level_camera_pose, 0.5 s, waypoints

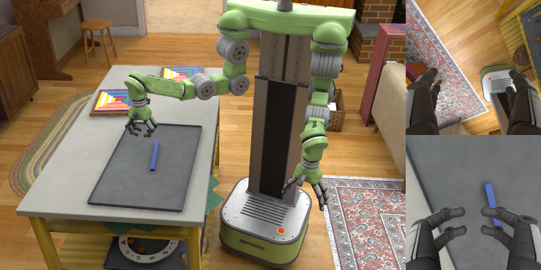R -275 964 1407, 0 100 0, 96 0 -28, 25, tips 18 -20 131, 18 20 130, -18 20 131, -18 -20 131. L 355 1015 1066, 0 100 0, -80 1 60, 126, tips 18 74 147, 18 -74 147, -18 -74 147, -18 74 147. Base. Camera 1848, -1 57 82, 100 2 0
R431741602500600500596500472025t500500500i500500500m500500500r500500500 L589754517500600500420501560126t500500500i500500500m500500500r500500500 B500500500

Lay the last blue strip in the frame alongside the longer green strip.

R444741588500600500600500499025t500500499m500499500r500499500 L589754517500600500420500560126
